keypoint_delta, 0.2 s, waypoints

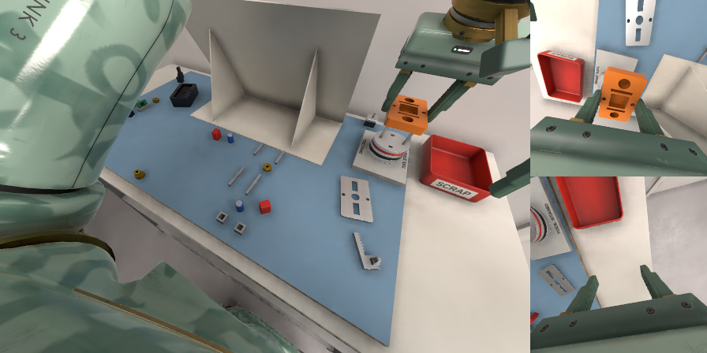R 369 205 119, 0 100 0, 87 0 -49, 74. L 251 169 284, 11 97 20, -87 0 49, 57. Base. Head 30 52. Camera 327, 0 79 62, 100 0 0

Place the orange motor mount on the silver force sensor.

R500500500500500500500500500 L527506518513499500494498509 B500500500
